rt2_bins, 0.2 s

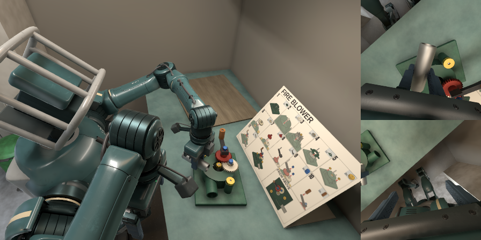R 277 -221 303, -1 0 -100, -35 -94 0, 110. L 426 13 121, 0 0 -100, 67 74 0, 31. Base. Camera 319 -444 733, 7 74 -67, 100 -9 1

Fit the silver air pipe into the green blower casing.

0 128 128 128 128 128 128 0 138 86 127 128 128 66 253 128 128 128
